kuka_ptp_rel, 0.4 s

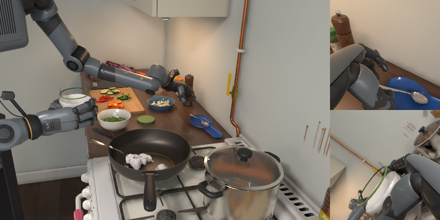R joints 26 57 -66 105 16 28 120, 474 -2 282, -31 95 1, 95 31 0, 87, tips 14 -14 121, 28 91 125, 6 89 126, -17 92 121. L joints 5 26 14 65 -16 -41 109, 540 644 78, 61 3 -79, 9 -100 3, 24, tips 16 -21 116, 26 -77 121, 6 -44 90, -13 -40 67. Torso joints 886. Camera 1085 -602 627, -44 80 -40, 87 49 3

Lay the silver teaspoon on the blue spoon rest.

R: GRIP(71.5)
L: PTP_REL {A1 -0.04, A2 -0.02, A3 0.00, A4 0.09, A5 -0.02, A6 -0.04, A7 0.01}
L: GRIP(96.0)
L: SET_thumb({thumb_x 0.9, thumb_y 20.1, thumb_z -0.2})
L: SET_index({index_x 1.9, index_y -16.2, index_z -1.9})
L: SET_middle({middle_x 0.0, middle_y -50.4, middle_z 18.0})
